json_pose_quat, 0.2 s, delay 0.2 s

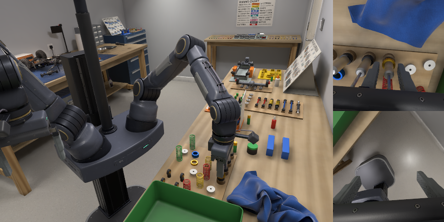R 310 -379 254, 0 1 -100, -39 -92 -1, 110. L 567 69 63, 0 0 -100, 29 -96 0, 35. Base. Camera 854 -449 589, -64 62 -45, 72 69 -7
{"right": {"position": [0.310, -0.379, 0.254], "rotation": [0.004, -0.980, 0.197, 0.000], "gripper": 0.110}, "left": {"position": [0.567, 0.069, 0.063], "rotation": [0.000, 0.989, 0.148, 0.001], "gripper": 0.035}, "base": [0.000, 0.000, 0.000]}

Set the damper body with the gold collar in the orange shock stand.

{"left": {"position": [0.567, 0.069, 0.069], "gripper": 0.000}}
